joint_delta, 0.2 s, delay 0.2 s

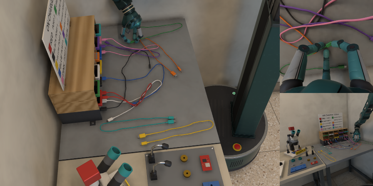R joints 13 43 29 15 -112 19, 503 -66 19, -1 5 -100, 84 -54 -3, 22, tips 0 -16 153, 22 13 152, -14 8 152. Torso joints 709. Base. Camera 245 1081 1058, 13 -61 -78, -99 -14 -6

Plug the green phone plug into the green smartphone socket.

R501516455496527492500t500500500i499500501m500500500 B500500500
